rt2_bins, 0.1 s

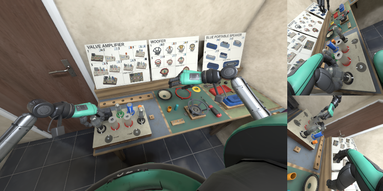R 432 -305 242, 52 7 -85, 28 93 24, 61, tips 15 8 124, 24 85 125, 6 85 125, -10 40 66, -21 39 60. L 375 155 151, 1 1 -100, -41 91 1, 40, tips 15 -18 124, 24 -73 125, 6 -73 125, -10 -43 56, -22 -42 51. Base. Head -14 46. Camera 89 -20 602, 66 -17 -73, -25 -97 1

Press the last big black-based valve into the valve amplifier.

0 128 128 128 128 128 128 93 128 128 128 128 128 128 128 128 128 128 128 128 128 128 128 128 128 125 128 128 128 189 128 125 126 128 129 127 128 129 127 128 128 128 128 128 128 128 128 128 128 128
